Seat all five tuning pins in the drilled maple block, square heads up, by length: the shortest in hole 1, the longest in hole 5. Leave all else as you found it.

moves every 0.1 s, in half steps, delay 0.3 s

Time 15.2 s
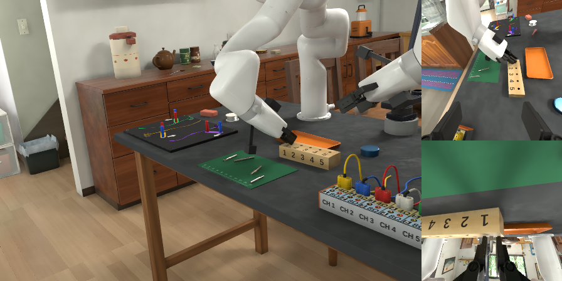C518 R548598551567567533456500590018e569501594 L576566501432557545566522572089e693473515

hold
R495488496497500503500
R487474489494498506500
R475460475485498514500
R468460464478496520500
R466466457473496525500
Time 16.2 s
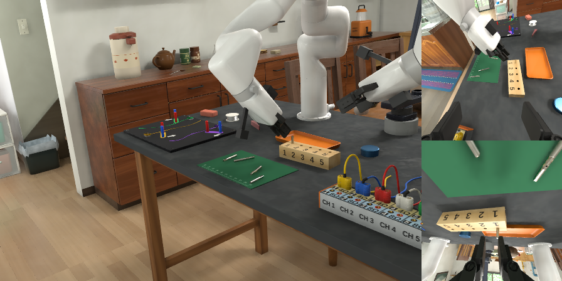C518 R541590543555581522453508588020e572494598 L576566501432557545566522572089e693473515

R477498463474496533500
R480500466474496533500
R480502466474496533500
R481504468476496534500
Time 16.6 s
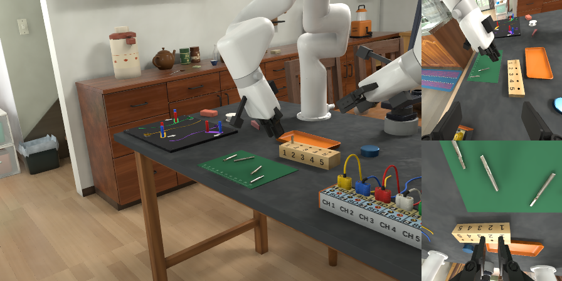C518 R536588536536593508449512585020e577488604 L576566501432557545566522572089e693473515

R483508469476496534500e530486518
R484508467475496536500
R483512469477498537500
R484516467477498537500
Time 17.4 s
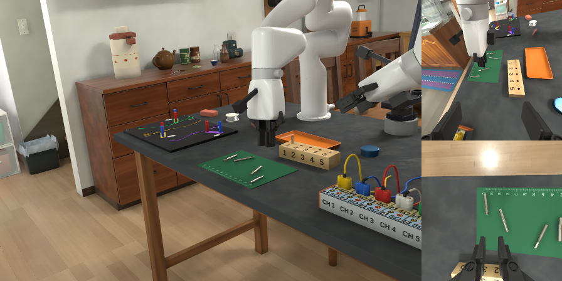C518 R528591522491597477438512578020e587483610 L576566501432557545566522572089e693473515

R486538466482494536500
R488542473485494531500
R489542482489496526500
R496536488492498518500
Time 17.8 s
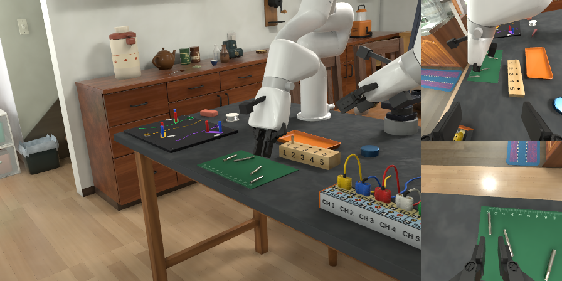C518 R525595515469588465434506575020e591486605 L576566501432557545566522572089e693473515

R498526493494498511500
R498514499
hold
hold
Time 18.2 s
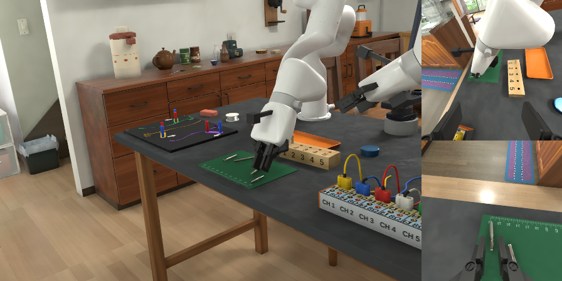C518 R523603511457580458431501572020e593494596 L576566501432557545566522572089e693473515

hold
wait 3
R501502498499500502500
R501506498499498502500
R501510498
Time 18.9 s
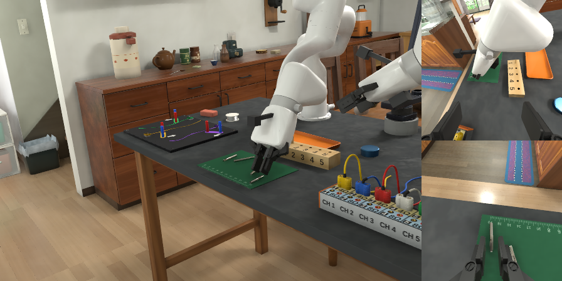C518 R523604512456579457431500572020e592495595 L576566501432557545566522572089e693473515

R497510501
R500510500
R500510500
R500510500
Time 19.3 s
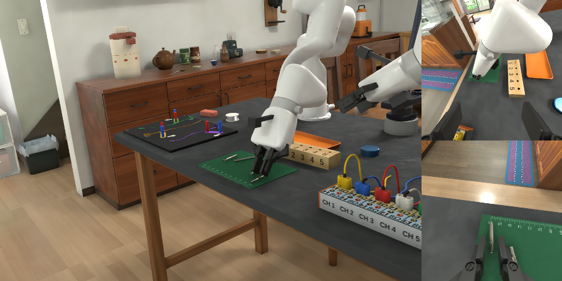C518 R523605511456579457430500572020e591496594 L576566501432557545566522572089e693473515

R501508498
R500500500
hold
hold
hold
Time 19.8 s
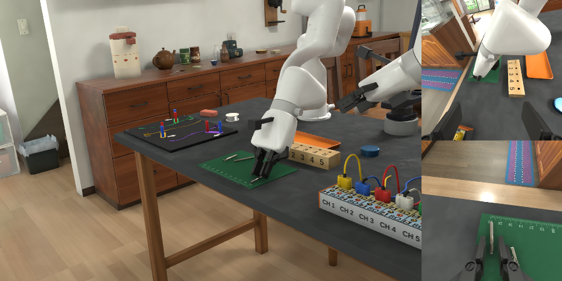C518 R523606511456579457430500572020e590497594 L576566501432557545566522572089e693473515

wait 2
R500500500500500500490
R501500498500500500490
R501500498500500500490
R501500498500500500482
hold
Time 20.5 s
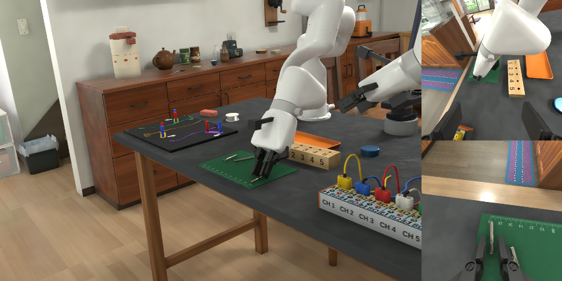C518 R523606511456579457430500571020e590497594 L576566501432557545566522572089e693473515

hold
hold
hold
hold
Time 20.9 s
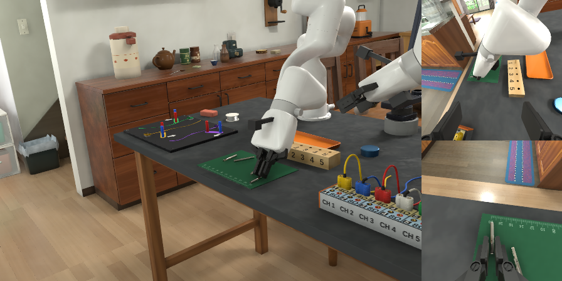C518 R523607511456579457430500572009e591497594 L576566501432557545566522572089e693473515

hold
hold
hold
hold
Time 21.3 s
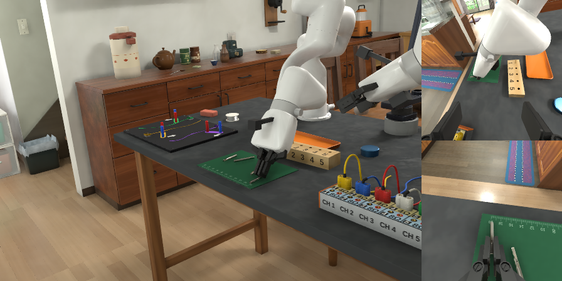C518 R523607511456579457430500572005e591497594 L576566501432557545566522572089e693473515

hold
R501486503501500498500
R503468505504500493500
R508444509508502484500
R515434518511504474500
R521438524515506469500
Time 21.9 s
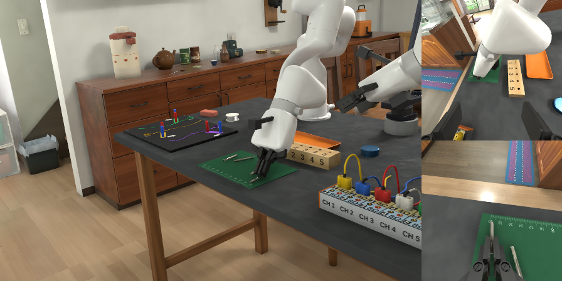C518 R523605512457579457430500571004e591496594 L576566501432557545566522572089e693473515

R521452530518506466500
R523464531521506463500
R522470529520504465500
R524476529520504465500
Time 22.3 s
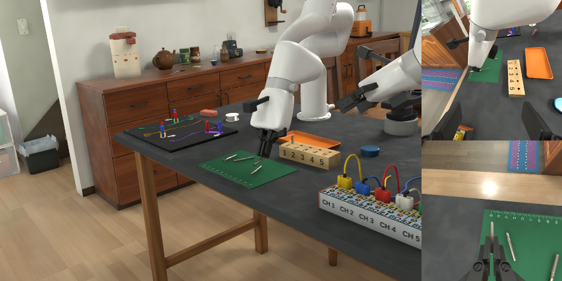C518 R526594515470589464433507574004e592487604 L576566501432557545566522572089e693473515

R523480527520504465500
R521484526522504465500
R521490524524502466500
R521492526524502466500
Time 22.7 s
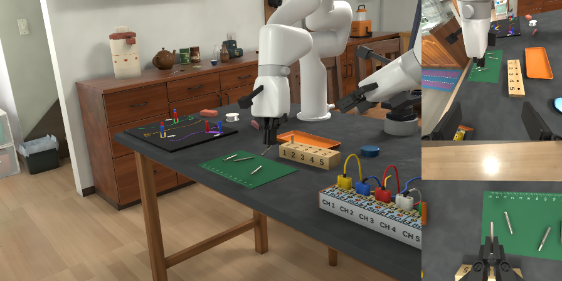C518 R531588521491597477438513577004e589482611 L576566501432557545566522572089e693473515

R521494526524502466500
R521496526524502466500
R523498525524502466500
R523502527524504466500
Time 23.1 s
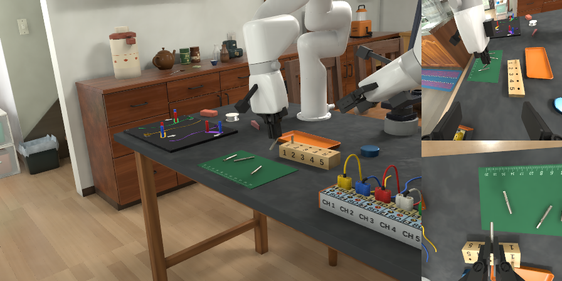C518 R535585526514599492442515581004e585483610 L576566501432557545566522572089e693473515

R525500527526504467500
R527504528525502468500
R527504528525502468500e477538463
R528508530527504469500
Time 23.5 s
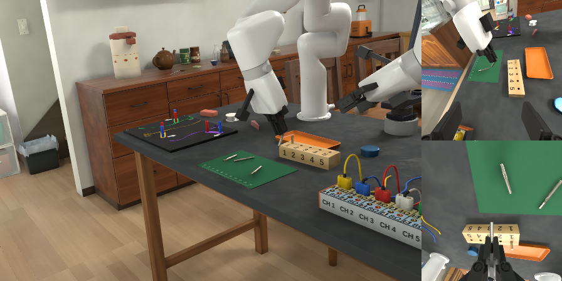C518 R539585531535593506448514584004e580486605 L576566501432558545566522572089e693473515

R529510533529504470500
R529514533529502472500
R529516533527502471500
R528520529525504477500
